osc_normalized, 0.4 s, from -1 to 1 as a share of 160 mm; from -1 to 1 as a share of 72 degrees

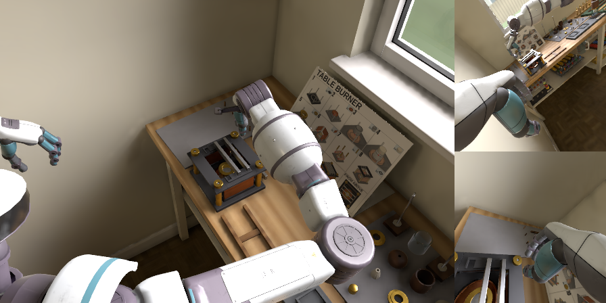R 811 -347 168, 3 -1 -100, 98 21 2, 22, tips 22 37 153, 33 79 155, 9 79 155. L 500 178 255, 1 0 -100, -50 86 -1, 58, tips 21 -19 153, 30 -97 154, 6 -97 155. Base. Camera -123 -447 1100, 66 10 -75, 15 -99 0

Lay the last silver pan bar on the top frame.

[0.101, -0.032, -0.034, -0.001, 0.002, 0.221, 0.63, 0.000, 0.000, 0.000, 0.000, 0.000, 0.000, 0.000, 0.000, 0.000, 0.000, 0.000, 0.000, 0.000, 0.000, 0.000, 0.03, 0.000, 0.000, 0.000, 0.000, 0.000, 0.000, 0.000, 0.000, 0.000, 0.000, 0.000, 0.000]
